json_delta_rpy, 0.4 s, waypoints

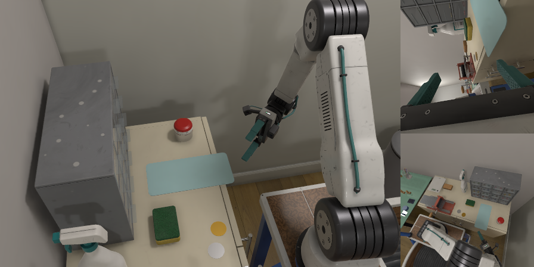R 343 -399 73, 72 68 -14, -3 -16 -99, 110. Camera 615 264 903, -12 -66 -74, -98 19 0

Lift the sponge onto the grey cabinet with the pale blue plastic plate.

{"arm": {"position": {"x": -0.4, "y": -17.2, "z": -48.7}, "rotation": {"roll": 9.5, "pitch": -2.0, "yaw": -9.1}}}
